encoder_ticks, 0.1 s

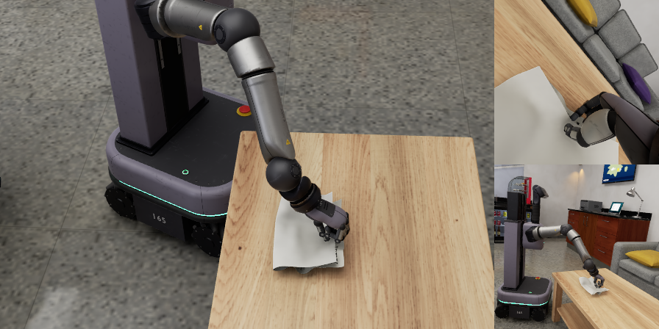R joints 112 15 -22 72 -99 35 76, 590 -330 441, -1 0 -100, 95 30 -1, 1, tips 13 30 102, 14 51 103, 6 37 56, -8 34 51. Torso joints 367. Camera 1109 -1379 1699, -42 61 -67, 85 53 -5
3326,2223,1800,2865,916,2451,2914,1,13,30,102,14,51,103,6,37,56,-8,34,51,367

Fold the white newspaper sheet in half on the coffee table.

3319,2222,1801,2855,916,2452,2919,0,13,35,101,14,47,103,5,37,55,-8,34,50,367
